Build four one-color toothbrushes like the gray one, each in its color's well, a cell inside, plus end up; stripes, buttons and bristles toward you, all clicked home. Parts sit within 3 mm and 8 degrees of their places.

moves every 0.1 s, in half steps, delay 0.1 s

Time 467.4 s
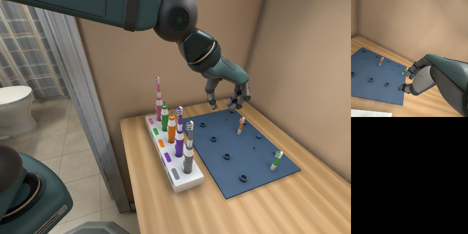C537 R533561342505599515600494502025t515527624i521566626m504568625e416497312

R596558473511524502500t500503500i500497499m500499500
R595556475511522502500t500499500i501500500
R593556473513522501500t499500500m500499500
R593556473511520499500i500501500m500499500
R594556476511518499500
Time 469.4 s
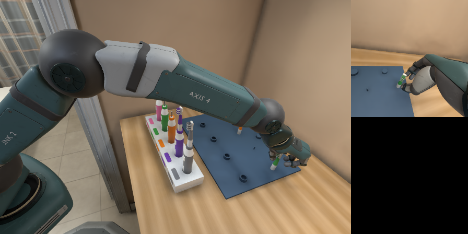C537 R578605339508595531596500473022t515528624i521565625m504565625e463526316

R504542514500498500500t501504500i500498500m500499500
R503528508t500502500m500498500
R502512504t501503500m500499500
Rt500499500i500501500
Rt500503500i500498500m500499500
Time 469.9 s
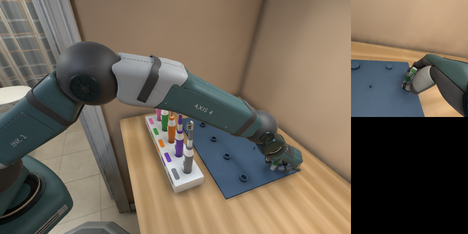C537 R579611341508595531597500474018t515531624i521564625m504564625e465529318

Rt500504500i500496500m500495500
hold
Rt500504500i500495500m500495500
Rt500504500i500496500m500495500
Ri500495500m500495500
Rt500499500i500501500m500498500
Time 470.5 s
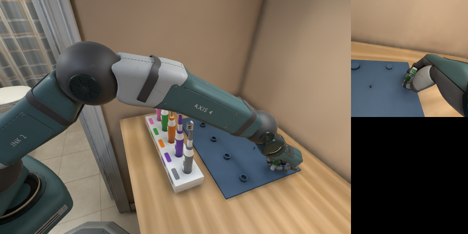C537 R579611341508595531597500474008t515535625i521558626m504557626e465529317

Rt500504499i500497499m500500499
Rt500506498m500500499
hold
Rt500504499m500498500
R500500500499498499500m500498499
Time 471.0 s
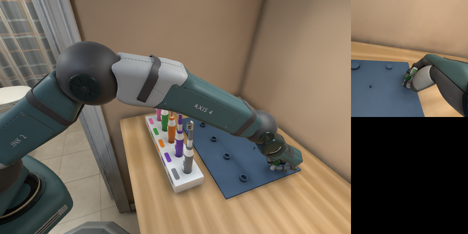C537 R579611341508595531597500474006t515536624i521558626m504558625e465529318

R501502501490488502500t501503499
R502502504483480504500
R502502504480474504500
R500500503479474503500
R502500504479472503500
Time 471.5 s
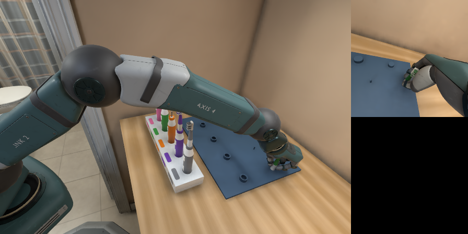C537 R579611341503598519599500489006t515536624i521558625m504557625e467531318

R500500506480474501500
R500500503489484501500
hold
hold
R499502499508510500500
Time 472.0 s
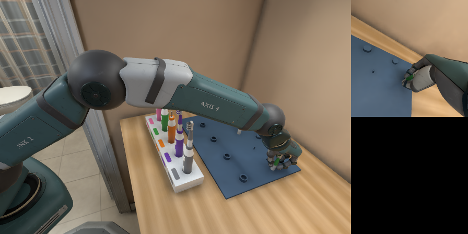C537 R579611341500600508600500504006t515536624i521558625m504557625e468532319

R500498497514518499500
R500484497510514501500
R496468502
R479454508
R458448517500496500500
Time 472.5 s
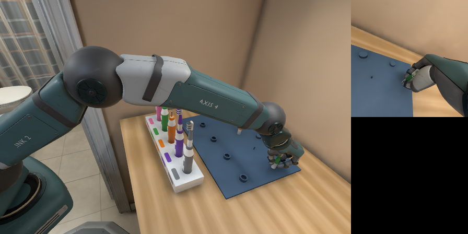C537 R578607341500599515600500495006t515536624i521558625m504557625e465528318

R435450528500494500500
R416458538500492500500
R410462541500490500500t500504499i499496499m500499500
R409464542500490500500t500505499
R409466542499490501500
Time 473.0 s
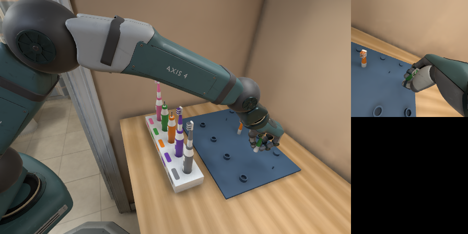C537 R558595349501599515600499502006t515536624i521557626m504557625e447511319

R406466542500488503500
R406466542500488503500
R408464544499488501500
R408464544499486501500
R406466545500486503500
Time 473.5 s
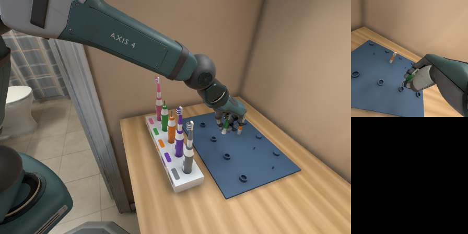C537 R533586359499599515599499513006t515536624i521557626m504557625e426500318

R406466545501486501500
R406464545500484500500
R406464545499484501500
R408464546500482503500
R409466545500482503500
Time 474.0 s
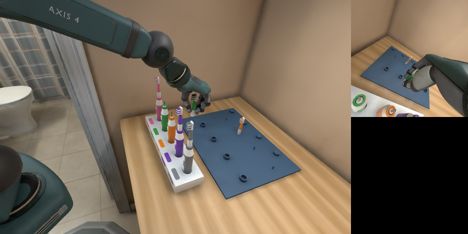C537 R508576370496599515596500527006t515536624i521557626m504557625e407496313

R413468543501482501500
R430472537501484501500
R449480527500488503500
R473490519
R489496509
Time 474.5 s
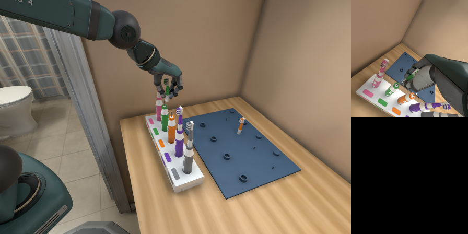C537 R490569377494599514592500539006t515536624i521557626m504557625e397495307

hold
hold
hold
hold
R500500500508506497500t502508498i500494498m500497499
R500500500514512496500t502512496i500491496m500496498
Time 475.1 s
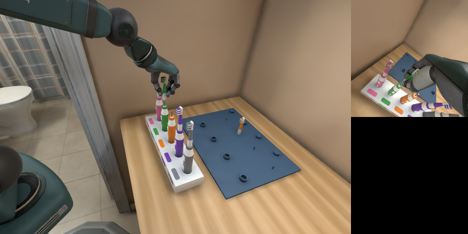C537 R489569378494599515592500539006t515537624i521557626m504557625e396495307

R499504499510510498500
R500508500t502512496i499491497m501496499
R501510501501500499500t502510497i499493498
R500510500t502508498i499494498m501497499
R500510500
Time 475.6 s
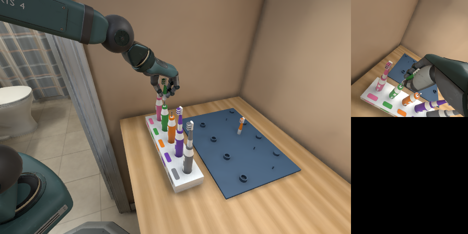C537 R489571378497598521594496534004t515537624i521557625m504556625e395495306

R500512500
R500510500
R500508500t501510497i500493498
Rm500497499
Rt502511496
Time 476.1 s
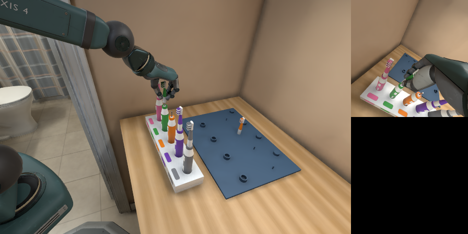C537 R489573378497598521594496534004t515537624i521556625m505556625e396495307

Ri499492497
hold
Rm500496498
R500500500506506502500
R499500499514516505500
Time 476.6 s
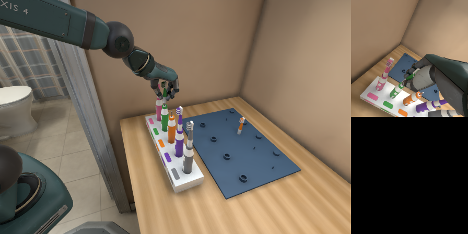C537 R489573378497598522594496533004t515537624i522556625m504556625e396495307

R500500497513516503500
R501500499506508502500
hold
R500500500
hold
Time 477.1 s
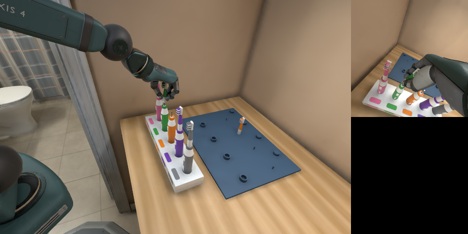C537 R489573378496596529597496524004t516537624i521556625m504556625e395495306

R500502500
R500508500
R500510500
R500512500t501512497i499492497
R500516500t501512496i499491497
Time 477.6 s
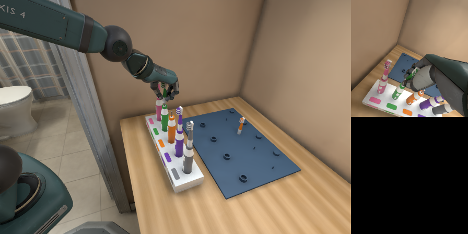C537 R489574378497596529597496524004t516537624i521556625m504556625e395495306

R499516501
R499512501
hold
hold
hold
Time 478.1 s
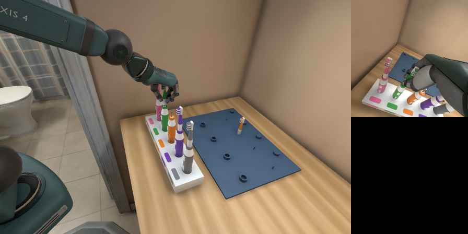C537 R489575378497596529597496525003t516538624i521556626m504556625e396495307

R500504500
R500500500t501509497i499494497m500497499
Rt500503499i500498499m500499499
Rt500499500i500501500m500501500
Rt500497500i500503500m500503500
Rt500496500i500504500m500505500
hold
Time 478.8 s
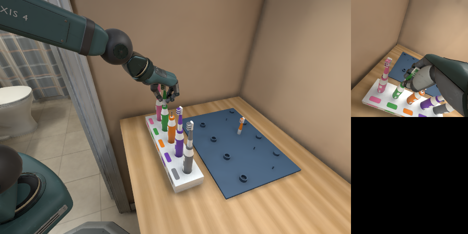C537 R489575378497596529597496525007t515536624i522558626m504557625e396495307

Ri500503500
hold
Rt500494500i500506500m500506500
R499494501494490495500t500490500i500510500m500510500
R499488501488482489500
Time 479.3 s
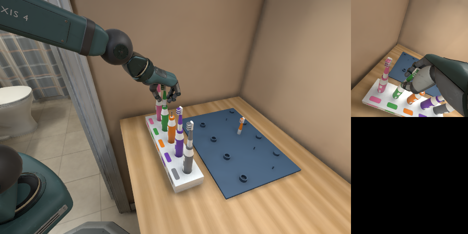C537 R489575378497596528597496525019t515530624i522564625m504564625e396495307

R499486501487478488500t500494500
R497486503486478485500
R497488503486478485500
R499488501488480487500
R499492501492488491500
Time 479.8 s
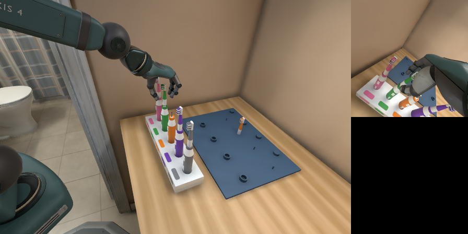C537 R489572378506599515587488547034t515522624i522572625m504571625e394495305

hold
hold
hold
R501508501487490502500t500505500i500495500m500496500
R502516504476478503500
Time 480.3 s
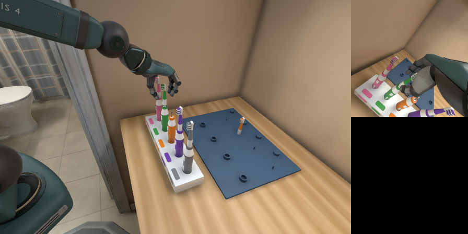C537 R489572378506599511585489552033t515523624i522571625m504571625e395495306

R502520504472474502500t500505500i500495500m500496500
R500518503475474501500t500504500i500495500m500496500
R500508503485484502500t500503500m500496500
Rt500503499i499497499m500499500
R500500500t500501500i500499500m500498500
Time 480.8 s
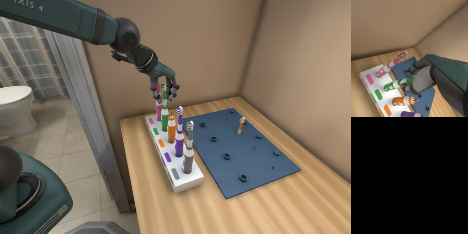C537 R489575378504600494575500566019t515530624i521563625m504564625e400495309

Rt500503499i500497499m500499500
Rt500502501i500497501m500496501
Rt500503500i500496500m500496500
Ri500496500m500495500
Rt500504500i500494500m500495500
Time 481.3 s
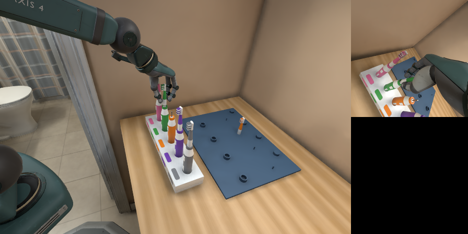C537 R489575378504600495575500566012t515533624i521559625m504560625e400495309

Rm500495500
Rt500503500i500495500m500495500
Rt500499500i500499500m500495500
Rt500503499i500497499m500499499
Rt500509498i499495498m500499499
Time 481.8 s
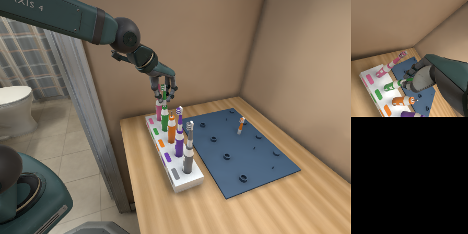C537 R489575378504600495575500566006t515533625i521555626m504555626e400495309

Rt501511497i499495498
Rt501509497m501498499
Rt501509497i500494498m501496498
Rt500508498
hold
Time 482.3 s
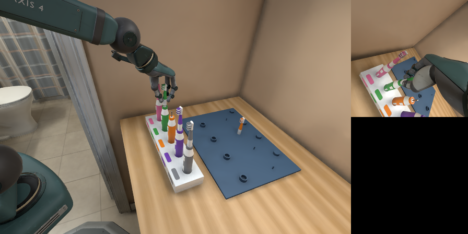C537 R489575378504600495575500566004t516536624i521554626m504556626e400495309

hold
R500506500
R500510500t500509497
R501508499506510505500t501510497i499494498
R503506497512522508500t501511496m500495498
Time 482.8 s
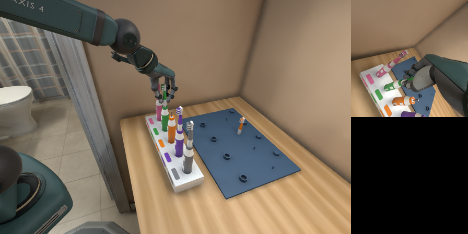C537 R489576378503600496577500564003t515536624i521553625m504556625e400495310

R503506497515526510500t501512496i499493497
R501504499515526510500
R501502499510516506500i499494498
R501498499503506503500t501509498i499496499m500496499
Rt500503499i500499499m500499499
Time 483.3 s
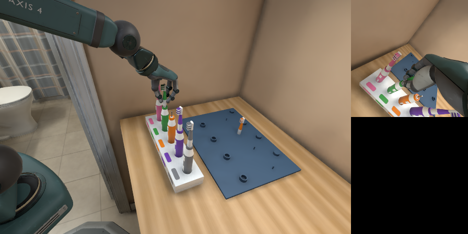C537 R489576378497600506586500550003t516536624i521553625m504556625e400495309

R500498500t500499500i500501500m500501500
Rt500497500i500503500m500503500
Rt500496500i500504500m500505500
hold
Rt500499500i500505500
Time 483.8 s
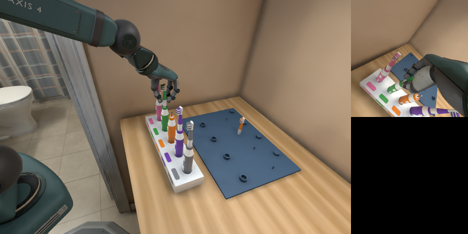C537 R489575378496600506586500550012t515532624i521557625m504560625e400495309

Ri500504500
R500500500501500499500t500496500i500508500m500505500
R499492499505500494500t500491500i500512500m500510500
R497484497509502490500t500491500
R497482497511502488500
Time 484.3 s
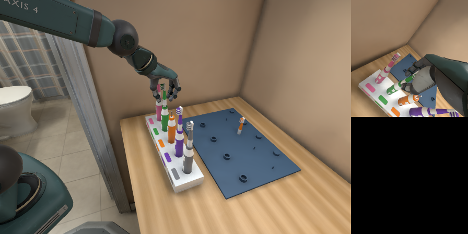C537 R489574378501600509587495550030t515525624i521569625m504569625e397495307

R498484496509502487500
R500492497505500491500
R500496500503500497500
hold
R500500500
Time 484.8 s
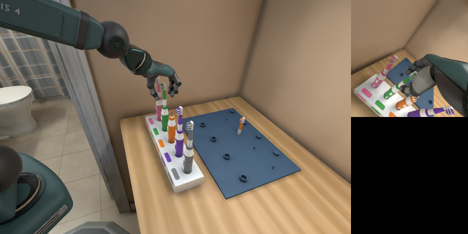C537 R489571378507599514586487549034t515522624i521571625m504571625e394495305

R500502500t500494500i500506500m500506500
R500512503500496494500t500492500i500508500m500508500
R503522505499492489500
R503528508499490486500
R503530508499490486500
R502528507499492486500
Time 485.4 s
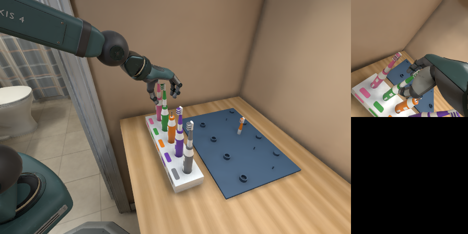C537 R490576379514598514582480554049t515515624i521579625m504579625e396495306

R502526507501492487500
R500520506
R500516503500498497500
R499518499
R499522499
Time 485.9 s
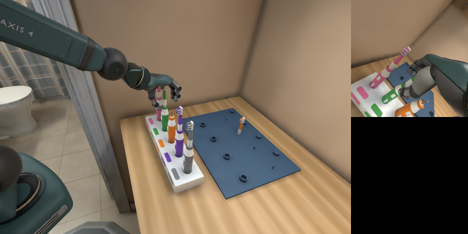C537 R491581380521596515578474557049t515515624i521579625m504579625e397495307

R500526500
R501528501
R497530500
R497536500
hold
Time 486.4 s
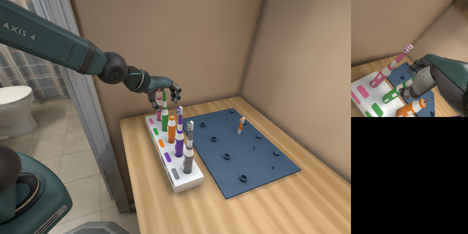C537 R491582380522596516577473557049t515515624i521579625m504579625e398495308

hold
R500528500
R500518500
R499508501
R497496500499500504500
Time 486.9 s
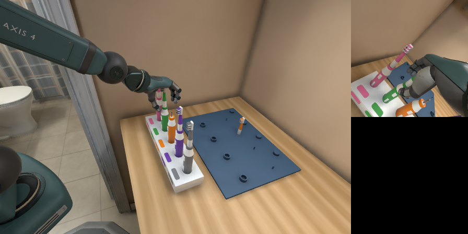C537 R491582380521596515578474557049t515515624i521579625m504579625e398495308

R495480493491502513500
R494466486486502522500
R497454489488502516500
R498444496
R503426500
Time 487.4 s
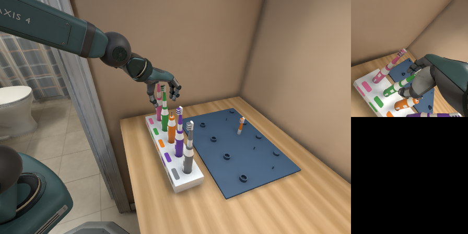C537 R489574378510599507581488558050t515515624i521579625m504579625e395495306

R508406500499502501500t500506500i500494500m500494500
R518400500500504503500i500489500m500489500
R533410502500506503500m500495500
R551446503500506503500t500504500i500495500m500495500
R568488505499508501500t500504500i500498500
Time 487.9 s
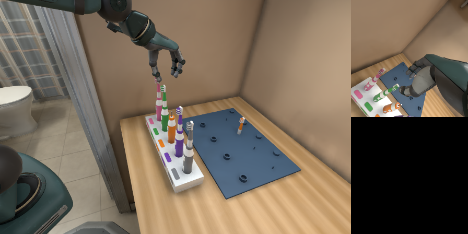C537 R494551378508599506583489555035t515520624i521569625m504571625e397495307

R584524505499510504500t500504500
R594546503499512504500t500501500i500499500
R596556503500512503500t500504499i500496499m500498499
R595556502500510503500t500502500i500499500m500499500
R595556502500510503500t500505499i500498500m500498500
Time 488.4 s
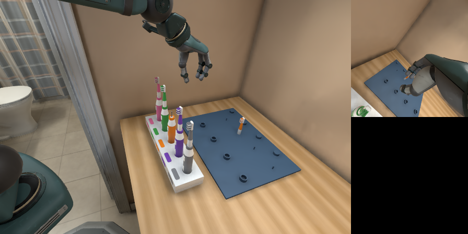C537 R517559380505600505588494547027t515525624i521566625m504568625e417498319

R596556503500510503500i500499500
R596558503500508503500t500499500i500502500m500501500
R596556503500508503500
R596556503500508503500
R595558502500508503500
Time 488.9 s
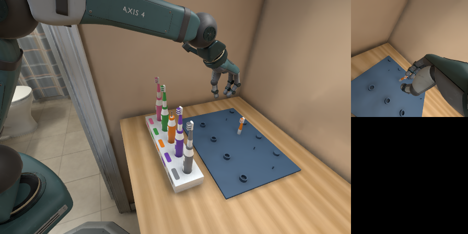C537 R543574382500600503592498540027t515526624i521568625m504568625e441510328

R591562503501506501500
R580562504500506500500
R555558501500504500500
R530548500
R510528501
